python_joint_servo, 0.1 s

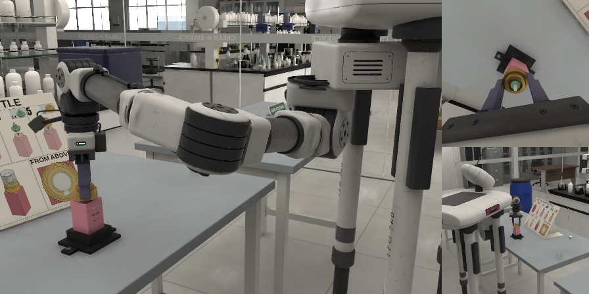R joints -58 97 78 107 -100 -99 117, 711 29 116, 1 0 -100, 22 -98 0, 45. Torso joints 596. Base. Camera 469 915 428, -3 -97 -25, -100 3 0
arm.servo_j([-1.007, 1.696, 1.370, 1.871, -1.745, -1.720, 2.035])
arm.gripper.move(0.045)
torso.move(0.596)
base.move(0.000, 0.000, 0.000)

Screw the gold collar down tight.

arm.servo_j([-1.004, 1.678, 1.357, 1.873, -1.729, -1.740, 2.421])
arm.gripper.move(0.056)
